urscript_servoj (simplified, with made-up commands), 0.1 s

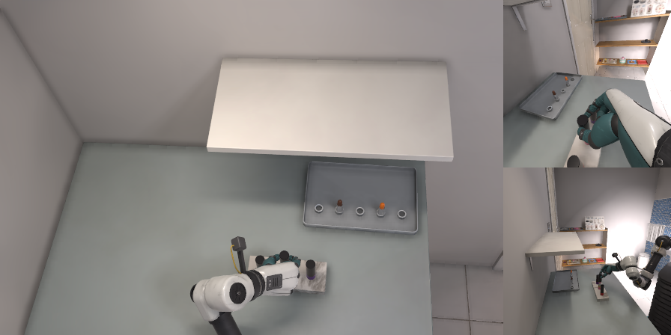R joints 29 7 111 -48 -110 108, 471 -412 136, 57 -34 -74, -53 -85 -1, 9, tips 15 30 124, 16 63 125, 6 45 63, -10 43 56, -22 42 51. Torso joints 241. Base. Camera -42 -217 1438, 51 -15 -85, -43 -90 -10
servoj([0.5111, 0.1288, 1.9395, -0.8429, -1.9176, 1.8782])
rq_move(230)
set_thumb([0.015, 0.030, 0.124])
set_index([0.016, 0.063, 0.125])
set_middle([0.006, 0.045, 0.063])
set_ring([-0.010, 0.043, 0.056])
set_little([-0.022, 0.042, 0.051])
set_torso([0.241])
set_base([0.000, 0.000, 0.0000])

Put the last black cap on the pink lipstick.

servoj([0.4746, 0.1230, 1.9294, -0.8366, -1.8880, 1.9174])
rq_move(255)
set_thumb([0.016, 0.040, 0.121])
set_index([0.017, 0.052, 0.122])
set_ring([-0.010, 0.042, 0.056])
set_little([-0.021, 0.041, 0.051])
set_base([0.000, 0.000, 0.0005])
